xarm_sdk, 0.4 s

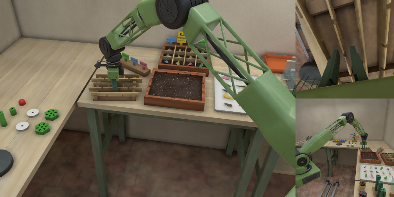R 1029 25 26, 0 0 -100, 75 -66 0, 24. Base. Camera 73 670 831, 60 -53 -60, -66 -75 1
arm.set_servo_cartesian([1029.5, 25.1, 26.2, -179.9, 0.1, 48.6])
arm.set_gripper_position(198)
base.move(0.0, 0.0, 0.0)

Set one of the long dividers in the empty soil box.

arm.set_servo_cartesian([1029.5, 24.9, 21.3, -179.9, 0.1, 48.6])
arm.set_gripper_position(2)
base.move(0.2, 0.0, 0.0)
